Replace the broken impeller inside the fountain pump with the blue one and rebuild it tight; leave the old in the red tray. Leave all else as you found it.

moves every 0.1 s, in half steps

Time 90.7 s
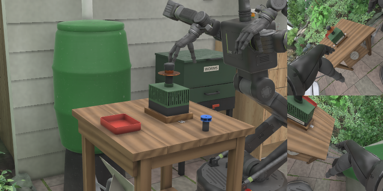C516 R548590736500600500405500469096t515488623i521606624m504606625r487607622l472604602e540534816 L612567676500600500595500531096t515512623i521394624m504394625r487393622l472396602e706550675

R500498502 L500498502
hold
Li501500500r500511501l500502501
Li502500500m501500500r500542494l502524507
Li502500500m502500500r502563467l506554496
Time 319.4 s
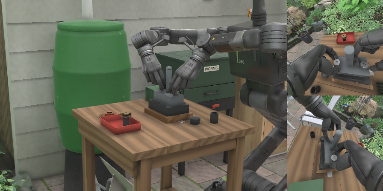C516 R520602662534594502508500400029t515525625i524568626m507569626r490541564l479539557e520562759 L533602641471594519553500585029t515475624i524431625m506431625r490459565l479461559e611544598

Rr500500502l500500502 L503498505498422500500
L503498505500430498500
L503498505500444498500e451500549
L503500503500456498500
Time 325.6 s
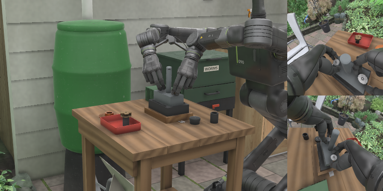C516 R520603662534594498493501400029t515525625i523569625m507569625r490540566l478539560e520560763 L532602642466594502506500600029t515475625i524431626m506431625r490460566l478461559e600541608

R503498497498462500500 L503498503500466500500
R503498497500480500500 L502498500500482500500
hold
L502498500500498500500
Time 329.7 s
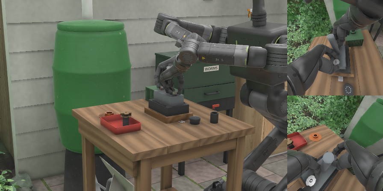C516 R520603662480594472419500559018t515530624i523563625m507563625r490543556l478542551e526545733 L532603641520594528581500441017t516470625i524438626m506437625r490458556l478458551e615560592

hold
hold
Rt503516495i499493498m499493497 Lt499484495i499509497m500506498
R499498504500498500500t501507498i500497499m500497498 L500498502500498500500t500493498i499504499m500503499
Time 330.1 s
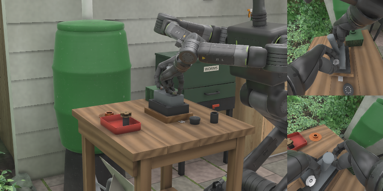C516 R520603662480594472419500558018t515530625i523563625m506563625r490543556l478542551e526545734 L532603641520594528581500441017t515470625i524438626m506437625r490457556l478458551e615560592

R499498504500488500500t499500500i500501500m501500500e499490513 L500498502500488500500t501500500i500499500m500500499
R499498504500476500500t499499500m500501500 L502498500500476500500t500501500m500499500
R499498504500460500500t500499500i500502500m500502500 L504498499498460500500t500501500i500498500m500498500
R497498505500448500500t500499500i500502500m500503500 L504498499498446500500t500501500i500498500m500498500
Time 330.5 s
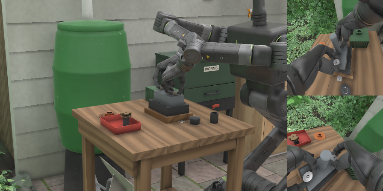C516 R520603663484594470411500546022t515528625i523565625m506564625r490543556l478542551e525544738 L532603641516594530589500454022t515472625i524436626m506435625r490457556l478458551e619558590

R497498503500436500500t500497500i500504500m500505500 L504498501500434500500t500503500i500496500m500496500
R497498503500430500500t500496499i500502500e486502581 L505498503500430500500t500504500i500496500r500502503l500502504e531442493
R497498503500426500500m500502500 L507498505500428500500r500501503l500501503
R497496503498428500500t500499500r500498504l501498502 L507496503500428500500t500501499m501499500r500502506l501502505e511458504
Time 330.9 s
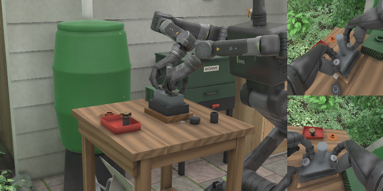C516 R520603663500594467400500501029t515524624i523568625m506569625r490543556l478542551e522544753 L532603641501594534600500498029t515476625i524431626m506431625r490458559l478460553e626548588

R498498502498428500500i500501500l500499503 L505498503502426500500r500501504l501501503e497486505
R498498500500424500500r500498507l500498505 L503498503500422500500
R498500500500418500500t500501500r500500504l500499504e501514563 L503498503500418500500r500500502l500500502
R496498499500418498500r500500502l500500502 L503496503500418502500r500500502
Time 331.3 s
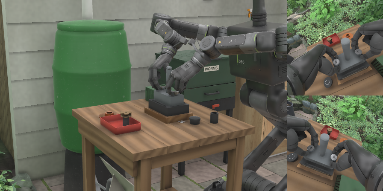C516 R520603663518594472417500445029t515524624i523569625m507569625r490541562l478540556e522547767 L533603641482594529584499554029t515476624i524431626m507431625r490459563l478461557e624545590

R498498498500420498500r500500502l501500502 L503496503500418502500r500500502l500500502
R497496497500426500500l501499502 L503496503500424500500r500500502e434484545
R497496497498428500500r500500502l501499502 L503498503500426498500l501500502
R499496496498426500500r500500502e490558484 L505498503500424498500
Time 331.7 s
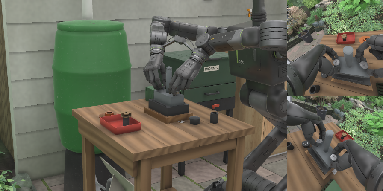C516 R519603663530594485454501411029t515525624i523569625m507569625r490541565l479539559e522551771 L532603641469594516546500589030t515476624i524431626m507431625r490459565l479461559e612542597

R502498498500422500500l500500501 L505498505500424500500
R503500497500428500500r500499501 L503498505500430500500e437490560
R503498497498436500500 L501500504500438498500e447490556
R503498497498450500500 L503498503500450498500
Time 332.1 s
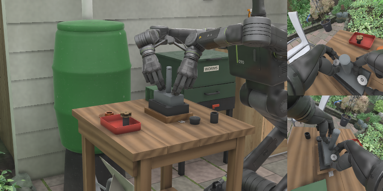C516 R519603663534594500498500400029t515525624i523569625m507569625r490540566l479539559e520561763 L532603642466594501502500600030t515476624i524431626m507431625r490459566l479461560e600540609

R504496499498464500500 L503498503500464500500
R504498499500480500500 L504498501500480500500
hold
hold
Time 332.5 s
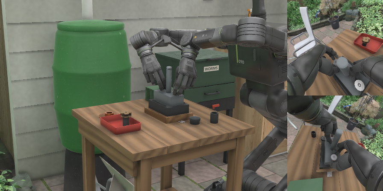C516 R519603663534594503511500401029t515525624i523569625m507569625r490540566l479539559e520563759 L533603642466594496489500599030t515476624i524431626m507431625r490459566l479461560e597541612

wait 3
R504498499
R503498497 L502498498
hold
hold
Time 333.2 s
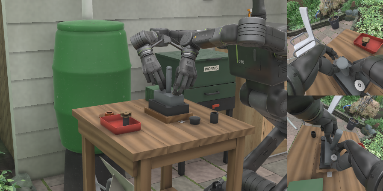C516 R520603662534594503510500401029t515525624i523569625m507569625r490540566l479539559e520563759 L532603641466594497489500599030t515476624i524431626m507431625r490459566l479461560e597541612

hold
Rt500504500i500498500m500497500 Lt500498500i500505499m500502500
Rt500505500i500496500m500495500 L502498500500502500500t500492500i500507499m500508500
R502498500500502502500t500505500i500496500m500495500 Lt500491501m500504501
R502498500500504502500t500505500i500496500m500495500 L502498500500504500500t500497500i500504500m500504500
